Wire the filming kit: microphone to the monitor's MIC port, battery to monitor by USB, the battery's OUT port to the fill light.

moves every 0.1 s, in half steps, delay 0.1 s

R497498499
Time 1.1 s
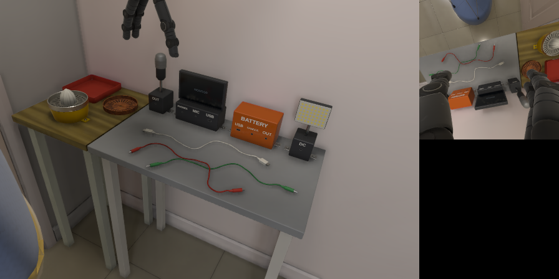C534 R469562454500600500426500567152t500408677i515590678m485590678e534438375

B501504500
B503513500
B506526500
B509538500
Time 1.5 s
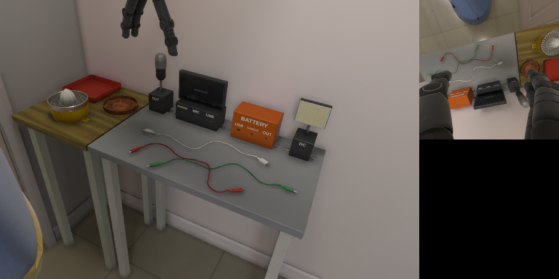C534 R466561458500600501426499567152t500408677i515590678m485590678e530438380

B511547500
B512554501
B513558501
B513559500
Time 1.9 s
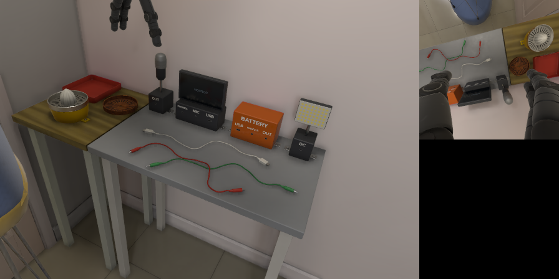C534 R451562479500600500426500567152t500408677i515590678m485590678e517438400

B513556500
B511550501
B509541501
B507530501
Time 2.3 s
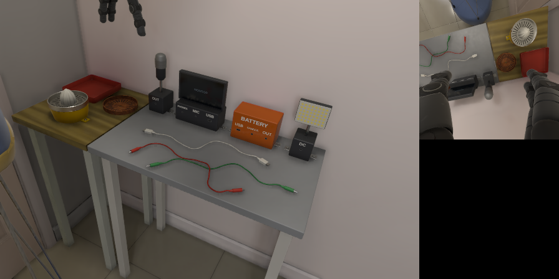C534 R438562497501600500426501567152t500408677i515590678m485590678e504438418

B504518500
hold
hold
hold
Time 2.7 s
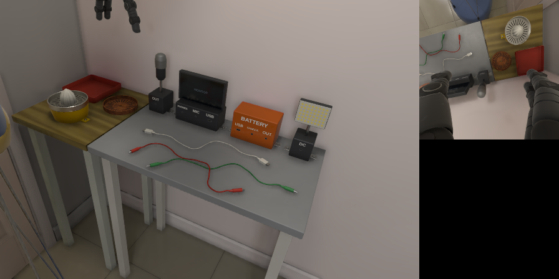C534 R435562501500600500426500567152t500408677i515590678m485590678e502438421

hold
hold
hold
hold
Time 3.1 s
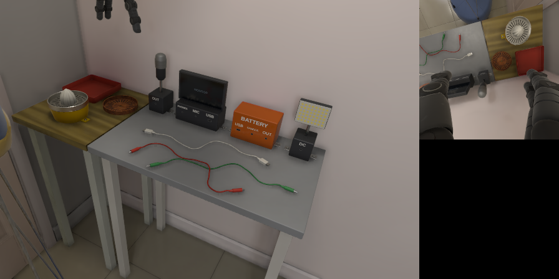C534 R436562500500600500426500567152t500408677i515590678m485590678e501438422

hold
hold
hold
hold
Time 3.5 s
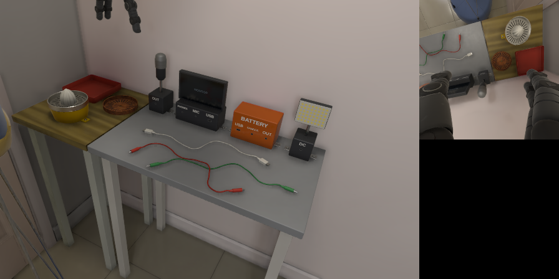C534 R436562500500600500426500567152t500408677i515590678m485590678e502438421

hold
hold
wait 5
R500502496500496500500t500506500i500494500m500494500
R504508491500490500500t500512500i500488500m500488500
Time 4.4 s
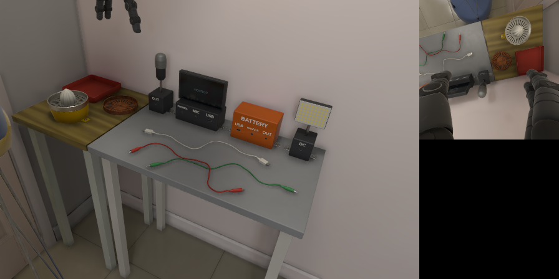C534 R436562500500600500425500566152t500410677i515589678m485589678e502438421

R508518483500480500500t500511500i500489500m500489500
R513524475500472500500t500510499i500490499m500490499
R516530469500466500500t500507499i500489499m500489499
R517534468500464500500t500506500i500489500m500489500
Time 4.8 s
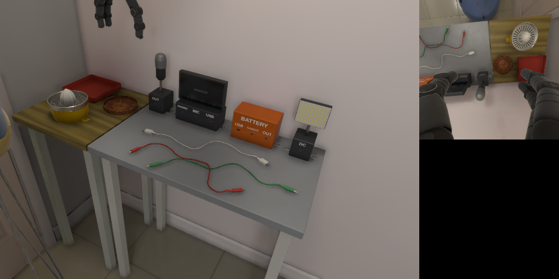C534 R439568495500600500413500550127t500424677i515573678m485573678e505439420

R516534466500462500500t500506500i500488500m500488500e518506491
R517532468500462500500t500507500i500487500m500487500e517500489
R517534468500462500500t500508500i500488500m500488500e517502489
R516536469500462500500t500508500i500488500m500488500
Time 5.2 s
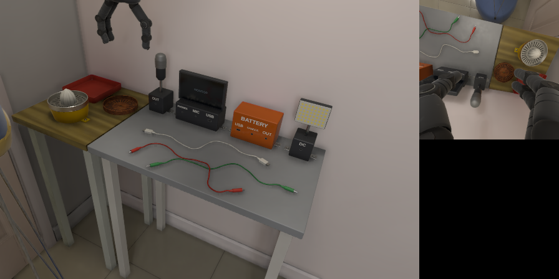C534 R443576488500600500403500523104t500432677i515558678m485558678e509439417

R516534469500464500500t500508500i500488500m500488500
R517534468500464500500t500509500i500488495m500488495
R517534468500462500500t500509500i500488490m500488490
R516534469500462500500t500510500i500487483m500487483
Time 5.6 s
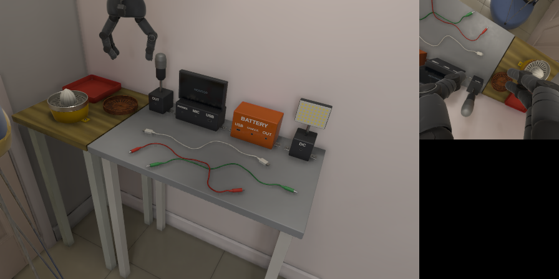C534 R448584481500600500400500494078t500442677i515543673m485543673e513441415

R516534469500462500500t500510500i500489487m500489487e512504493
R516534469500462500500t500511493i500490492m500490492
R517532468500464500500t500512488i500490498m500490498
R516534466500464500500t500512484i500494499m500494499
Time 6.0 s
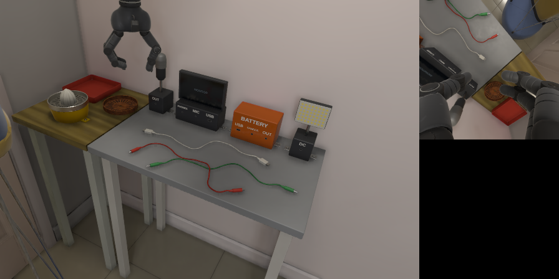C534 R452592474500600500406500465050t500456671i515529660m485529660e516442413

R517534468500462500500t500512488i500495500m500495500
R517534468500462500500t500510493e510508496
R516534469500462500500t500507498e508506497
R516534469500462500500t500506500
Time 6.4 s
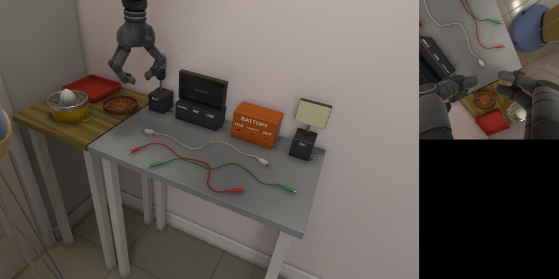C534 R456600467500600500420500440032t500470658i515525660m485525660e518443412

R516534469500464500500t500494502i500499499m500499499
R516534469502464499500t500503500i500500499m500500499
R517536468500462500500e520526494
R517534468500462500500e536544487
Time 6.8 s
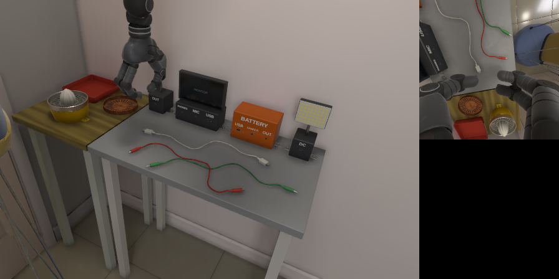C534 R460608460500600500441500419030t500472659i515524659m485524659e521447411

R517534468500462500500e545554481
R516534469500462500500i500500501m500500501e552566477
R517534470502464499500e557576471
R516534469502464499500e548568472
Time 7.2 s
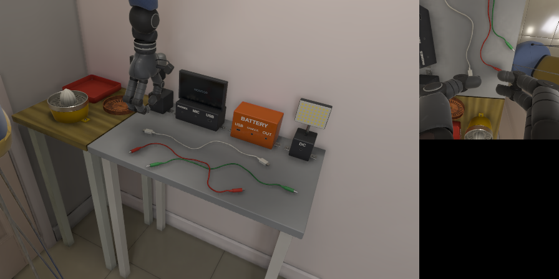C534 R465616454499600500467500406028t500474659i515524660m485524660e533460406

R515536467499462498500e546568471
R515534467499462498500e538558474
R516534469500462500500e532546475
R516534469500462500500e538556467
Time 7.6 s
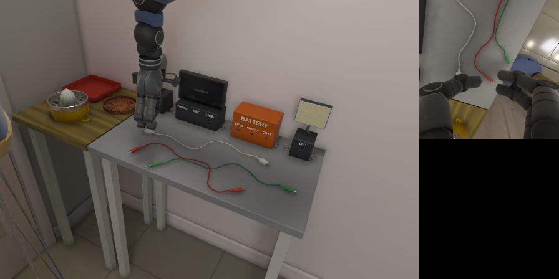C534 R469624446500600500496500400028t500474659i515524660m485524660e540472400

R519534469502462499500e534550467
R517536468502464499500e529548470
R516532469500466500500e529554467
R514532470500468500500e526546470
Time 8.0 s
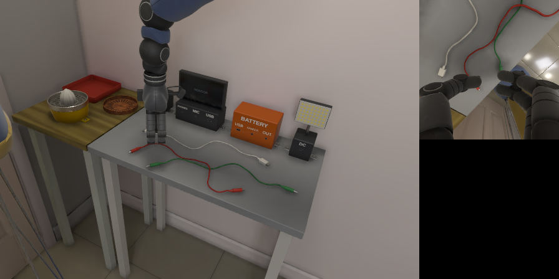C534 R474632439500600500524500403028t500474659i515524660m485524660e548483393

R513532473500474500500
R512528478500480500500
R510524482500486500500
R507520484501490497500e523550469
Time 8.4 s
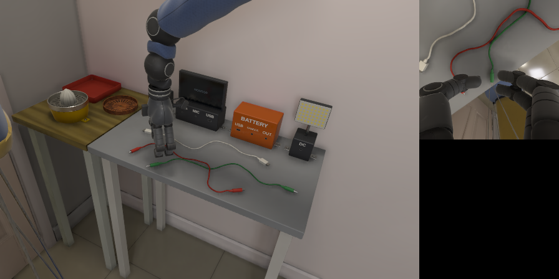C534 R477639434499600500539500408028t500474659i515524660m485524660e550488389

R504514488501494497500e524554466
R504510491500496500500e512526481
hold
hold
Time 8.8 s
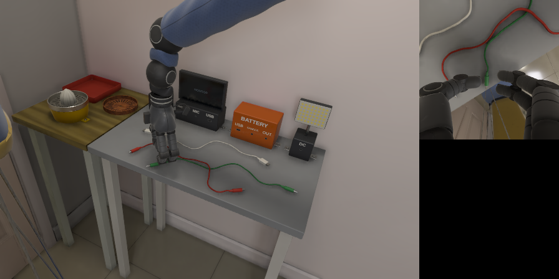C534 R478642432500600500543500410028t500474659i515524660m485524660e553495385

hold
hold
hold
hold
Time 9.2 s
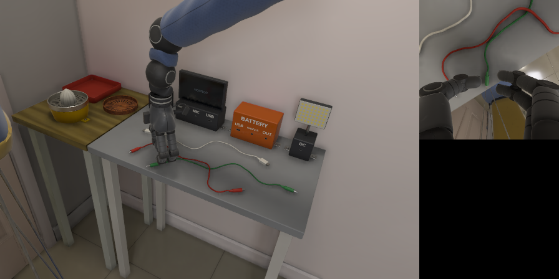C534 R478642433500600500543500410028t500474659i515524660m485524660e553495385

hold
R496496500
hold
hold
hold
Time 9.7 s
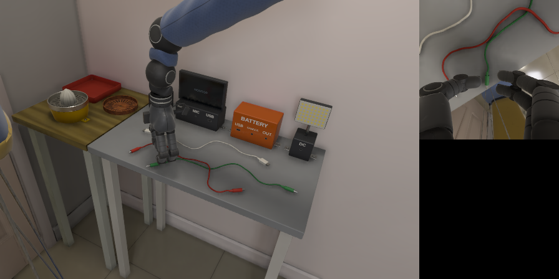C534 R478642433500600500543500410028t500474659i515524660m485524660e553494386

R496506500
R497516502
R498526504500498500500
R496530505
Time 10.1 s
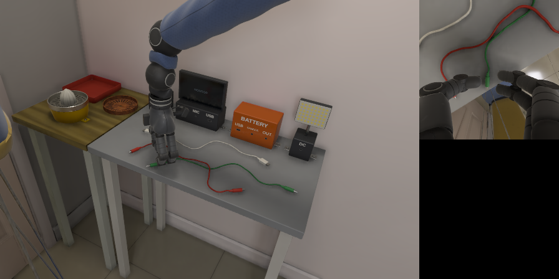C534 R478645433500600500543500410028t500474659i515524660m485524660e552497386

R497526502
R498516501
hold
hold
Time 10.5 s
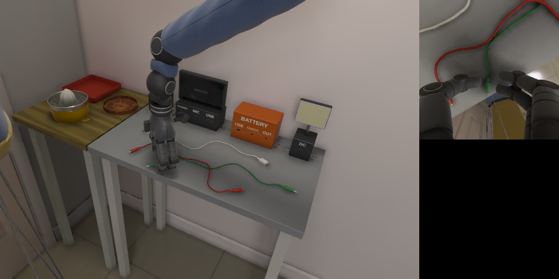C534 R478650434500600500543500410028t500474659i515524660m485524660e552501387

hold
R497500502
R497502502
R497504499
R497506499
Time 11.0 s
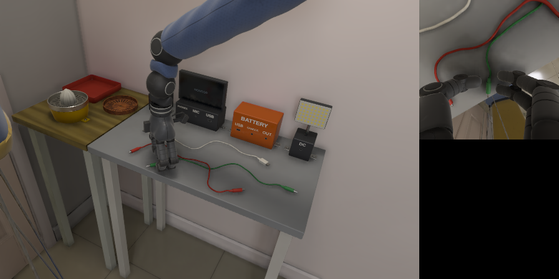C534 R477650434500600500543500410028t500474659i515524660m485524660e552501387

R497508499
R497506499
R498504501
R498504501
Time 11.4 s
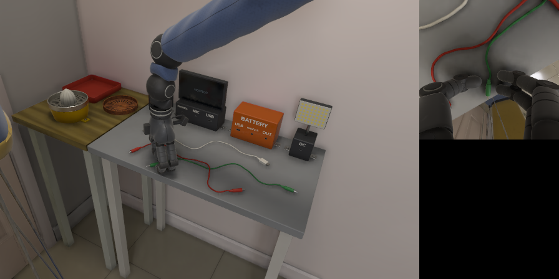C534 R477652434500600500543500410028t500474659i515524660m485524660e551503387

R497504499
R497498499
Ri500501500
R498498501
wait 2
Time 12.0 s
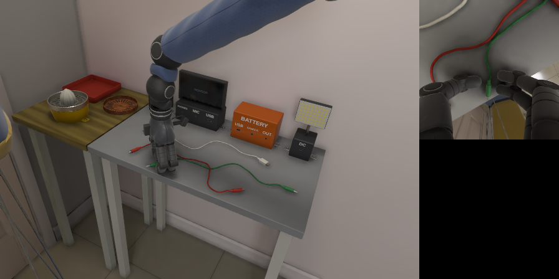C534 R477653434500600500543500410028t500474659i515525660m485524660e551503387

hold
Rm500501500
R497500499
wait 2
Rt500504500i500496500m500496500
Rt500505500m500495500
Ri500495500
Rt500503500i500496500m500495500
Rt500502500i500496500m500495500
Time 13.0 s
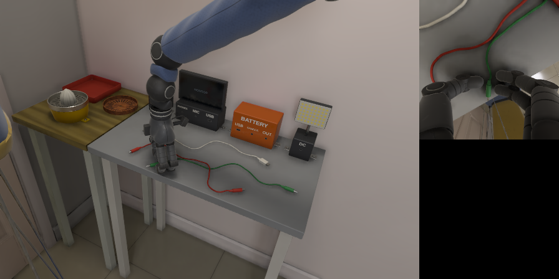C534 R477653434500600500543500410019t500479658i515521660m485520660e551503387

Rt500503500i500496500m500495500
Rt500503500i500496500m500495500
Rt500503500i500496500m500495500
Rt500503500i500496500m500495500
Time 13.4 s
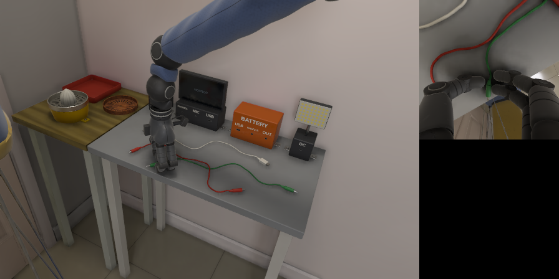C534 R477653434500600500543500410012t500481658i515517659m485515660e551503387

Rt500504500i500496500m500495500
Rt500504500i500496500m500495500
Rt500504500i500496500
Rt500499500i500496500m500501500
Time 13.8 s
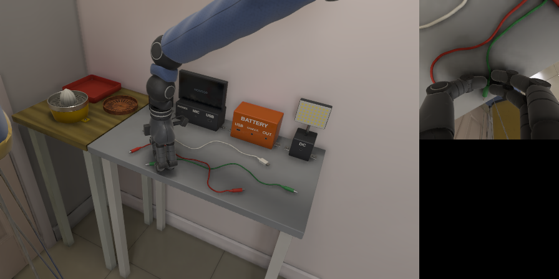C534 R477653434500600500543500410003t500485659i515512660m485509660e551503387

Rt500498500i500495500
Ri500495500
Ri500495500
Ri500495500
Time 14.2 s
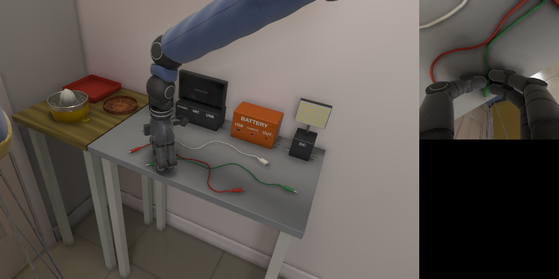C534 R477653434500600500543500410003t500484659i515507660m485511660e551503387

Rt500503499i500499499m500499499
R498498501t500505499i500499499m500497499
R498494501
R497488499
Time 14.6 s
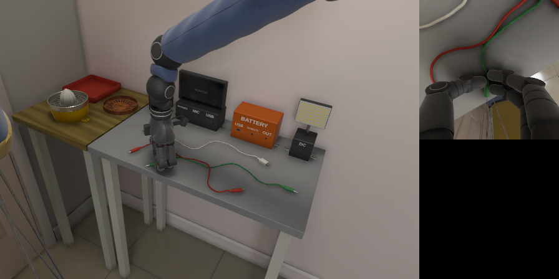C534 R478652434500600500543500410001t500485659i515506660m485510660e552503387

R497478499i500497499m500497499
R497468499t500503498
R496464500
R496464500499500498500m500496498
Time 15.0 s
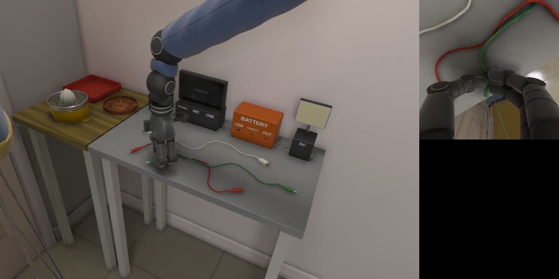C534 R478647434500600500543500410000t500486659i515507660m485510660e552499386

R497476499
hold
R497498499
hold
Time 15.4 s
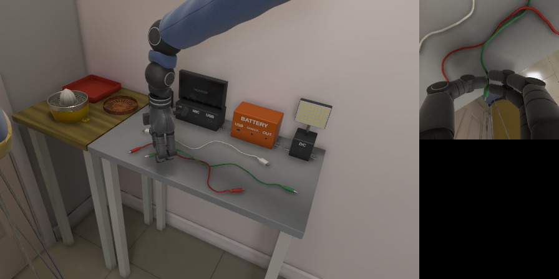C534 R477644434500600500543500410000t500486658i515507661m485510660e552497386

R497496502
R494492509500504500500
R489484516500512500500
R485472528500524500500
R480464539500534500500
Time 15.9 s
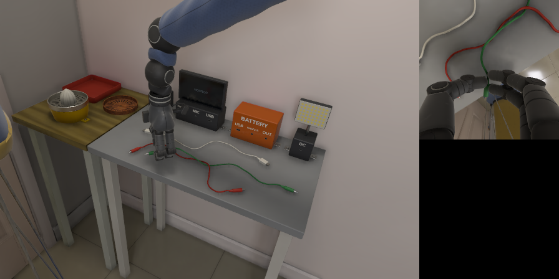C534 R476641436500600500537500407000t500486658i515507661m485510660e551496388

R478466544500540500500e482492523
R477476545499542498500e480496529
R479486542499544498500e485510521
R480496536500546500500e487518517
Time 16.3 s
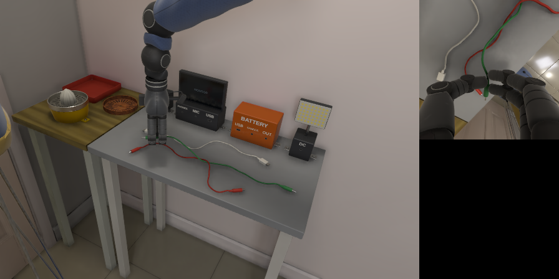C534 R472636446500600499507499400000t500486658i515507661m485510660e547496394

R483494537502546499500
R481500533502544499500
R483494537502544499500
R481498533500544500500
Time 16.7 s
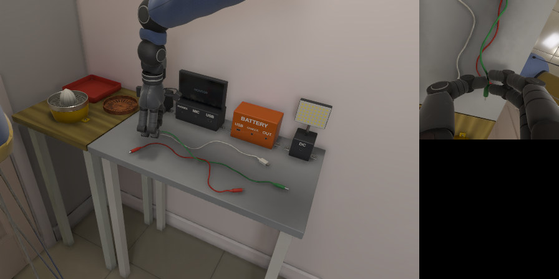C534 R469635453500600500477500403000t500486658i515507661m485510660e545498397

R482498535500544500500
R480498536500546500500
R482500535500546500500
R480498536502544499500e481514519
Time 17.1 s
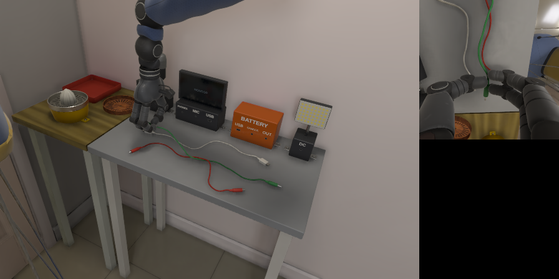C534 R465635462500600500441500419000t500486658i515507661m485510660e540504402

R482498535502544499500
R482498535502544499500
R481498533500544500500
R482496535500546500500
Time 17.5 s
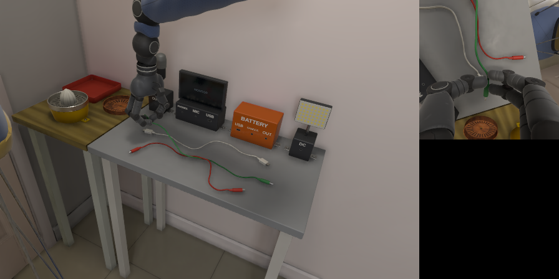C534 R461635470500600501417500444000t500486658i515507661m485510660e536507406

R482498535500546500500
R480498536502544499500
R480498536501544497500
R481498533499544498500e473508524
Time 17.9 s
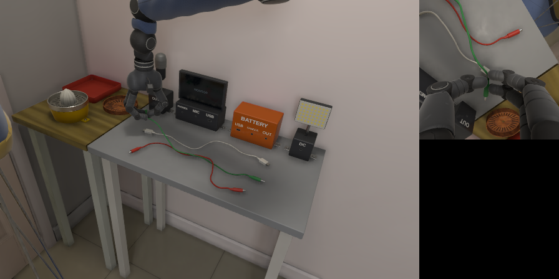C534 R458635477500600501404500471000t500486658i515507661m485510660e532511409

R481500533500544500500e471484530
R483498537502544499500e474484526
R485502536502540499500e475504520
R487508536500536500500e474516519
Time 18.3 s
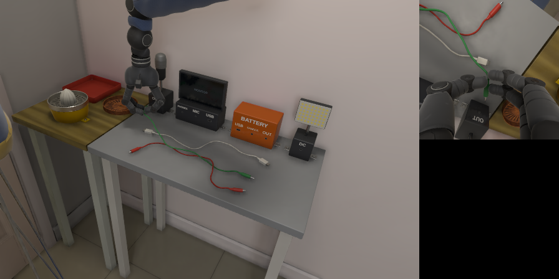C534 R455635485500600500400500505000t500486658i515506661m485510660e526510415

R490518537500530500500e475526516
R494522539502524499500
R495526536502518499500
R495522534502514499500
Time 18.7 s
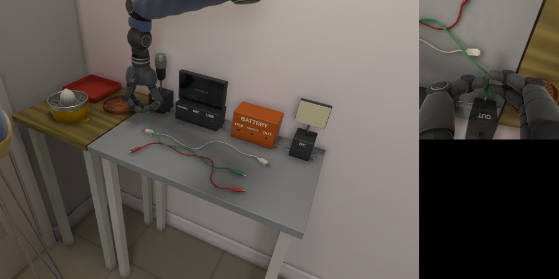C534 R453640494500600500405500530000t500486658i515506661m485510660e519515420

R498516523500510500500
R497510514500506500500
hold
hold
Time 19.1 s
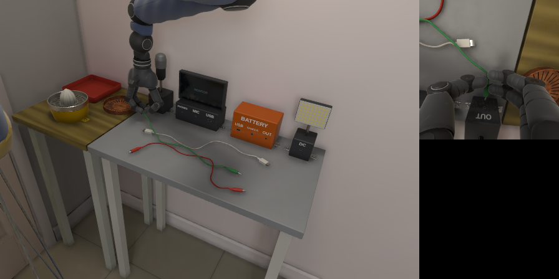C534 R453644499500600500407500537000t500486658i515506661m485510660e516518421

hold
R498498501
hold
R498498501502500499500
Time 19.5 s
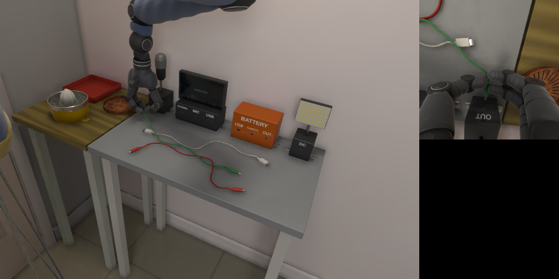C534 R453644499500600500407500537000t500486658i515506661m485510660e516518422

R500496504
R500496507
R501498509502500499500
R501498509
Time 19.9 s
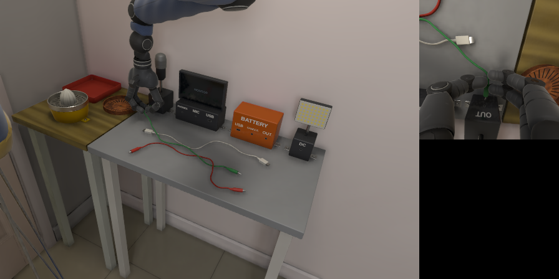C534 R453643500501600501407500537000t500486658i515506661m485510660e515518422

R503498508503500501500
R503498508
R503498508502500499500
R500496507
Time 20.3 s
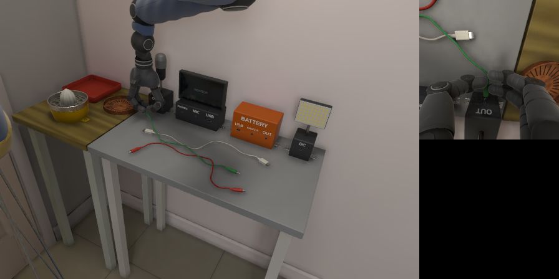C534 R454643502501600502407500537000t500486658i515506661m485510660e515518422

R500496507
R502498506
R502498506
R502498506
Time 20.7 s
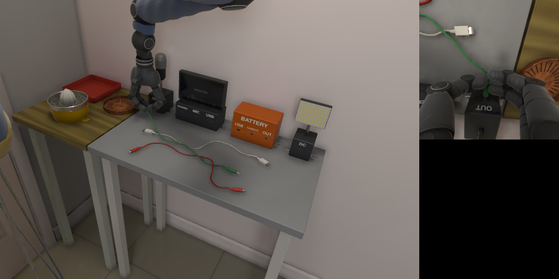C534 R455643504501600503407500537000t500486658i515506661m485510660e515518422

R502498506
R503498508
R501498509
R502498511
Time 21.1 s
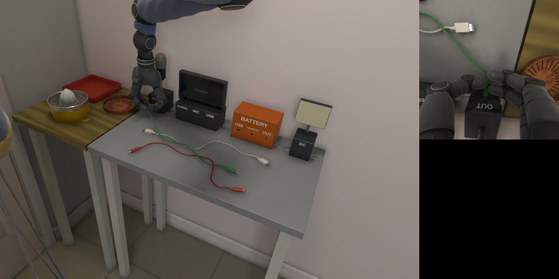C534 R456643505501600503407500537000t500486658i515506661m485510660e514518423

R502498511
R504496510
R505496511m500497499
R504496514
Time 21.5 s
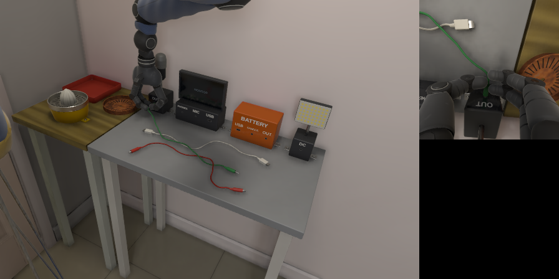C534 R456643506501600502407500537000t500486658i515506661m485509660e514518423

R505496516
R505498516
R504498514
R505496511
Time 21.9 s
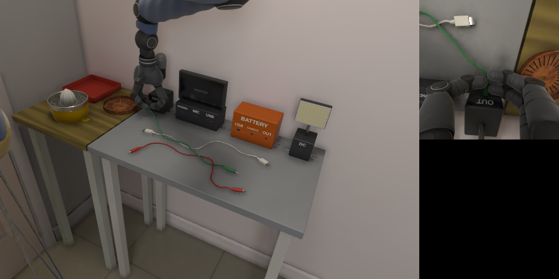C534 R457644507501600503407500537000t500486658i515506660m485509660e513518423

R497498499
R497498499
hold
hold
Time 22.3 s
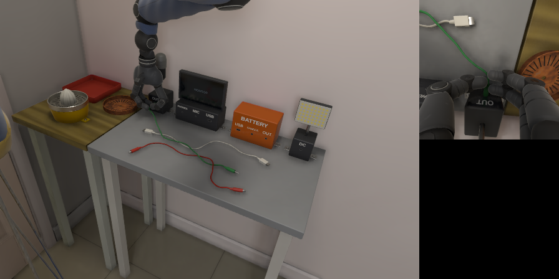C534 R457644507501600503407500537000t500485658i515506660m485509660e513518423

hold
hold
R497494499
R496494498
hold
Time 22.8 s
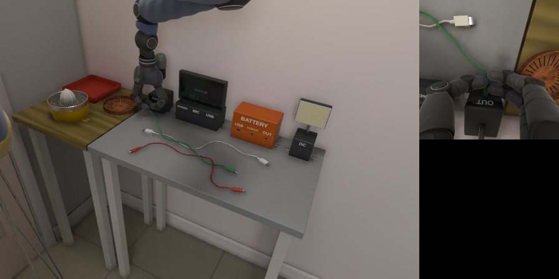C534 R457643507501600503407500537000t500485659i515506660m485509660e514518423

Rt500504498
hold
hold
Ri500497498
R496498498
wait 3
Rt500502499i500499499m500499499
R497498499t500497500i500507500m500506500
Rt500491501i500515500m500513500
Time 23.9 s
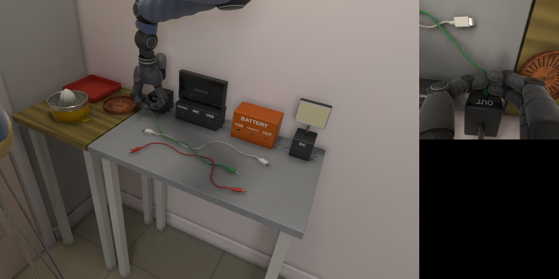C534 R456643507501600503407500537000t500486659i515506661m485509660e514518423

Rt500488502i500517500m500515500
Rt500491500i500513500
hold
Rm500502500
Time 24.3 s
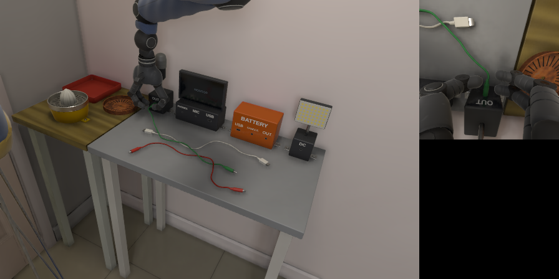C534 R456643507501600503407500537026t500474660i515523660m485524660e514518423

hold
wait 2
R499494498
R497488495
R493478488
